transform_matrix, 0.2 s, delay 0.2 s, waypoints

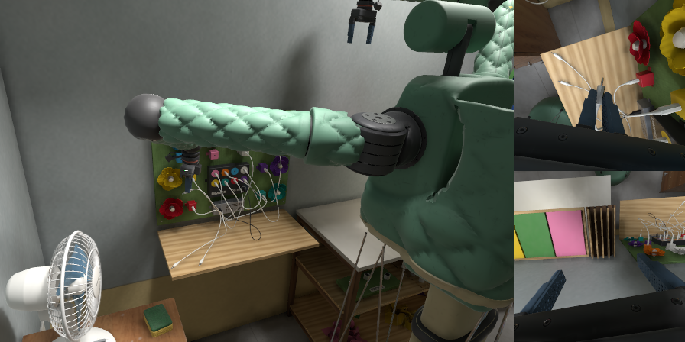R 660 -336 883, 0 0 -100, 0 100 0, 110. L 809 404 276, 6 7 -100, 78 -63 0, 10. Base. Camera -402 910 906, 76 -53 -38, -56 -83 5
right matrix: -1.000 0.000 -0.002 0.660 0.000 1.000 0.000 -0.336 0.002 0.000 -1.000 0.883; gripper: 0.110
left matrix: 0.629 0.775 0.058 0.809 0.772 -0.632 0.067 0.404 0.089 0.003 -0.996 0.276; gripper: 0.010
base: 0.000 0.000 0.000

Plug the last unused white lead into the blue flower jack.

right matrix: -1.000 0.001 -0.001 0.660 0.001 1.000 0.001 -0.336 0.001 0.001 -1.000 0.883
left matrix: 0.902 0.332 0.275 0.839 0.319 -0.943 0.093 0.395 0.290 0.004 -0.957 0.336; gripper: 0.000
